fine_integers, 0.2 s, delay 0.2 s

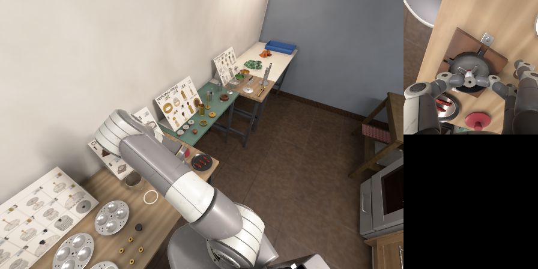R 496 20 49, 0 0 -100, 54 84 0, 17, tips 0 -23 157, 30 98 176, 0 17 159, -30 95 176. Base. Camera 11 121 974, 61 -30 -74, -44 -90 0
49596,1979,4924,-8855,-30091,10,1718,0,-2329,15707,3034,9763,17552,0,1719,15935,-3034,9519,17590,0,0,0

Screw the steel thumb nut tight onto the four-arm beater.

49842,1824,4934,-19724,-24488,97,237,0,-1495,15329,3034,9727,17570,0,436,15325,-3034,9481,17607,25,0,0
